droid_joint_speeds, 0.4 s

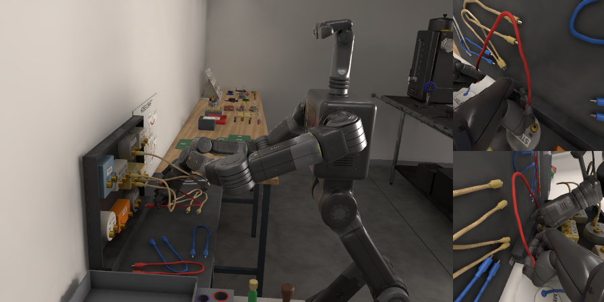R joints 34 30 -34 87 63 -47 -85, 592 -150 894, 72 -1 -69, 1 100 0, 0, tips 17 37 106, 20 55 108, 7 45 63, -11 43 56, -22 42 51. L joints 69 11 -88 73 39 -63 -47, 599 23 887, 72 45 -54, 0 76 65, 0, tips 18 -37 106, 20 -56 108, 7 -45 63, -10 -43 56, -22 -42 51. Torso joints 352. Base. Camera 326 1339 1513, 2 -96 -29, -100 -3 4

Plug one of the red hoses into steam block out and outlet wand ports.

[0.00, 0.00, 0.00, 0.00, 0.00, 0.00, 0.00, 1.00, 0.000, 0.000, 0.000, 0.000, 0.000, 0.000, 0.000, 0.000, 0.000, 0.000, 0.000, 0.000, 0.000, 0.000, 0.000, 0.03, -0.04, 0.02, -0.06, 0.03, -0.01, -0.04, 1.00, 0.000, 0.000, 0.000, 0.000, 0.000, 0.000, 0.000, 0.000, 0.000, 0.000, 0.000, 0.000, 0.000, 0.000, 0.000, 0.000, 0.000, 0.000, 0.000]
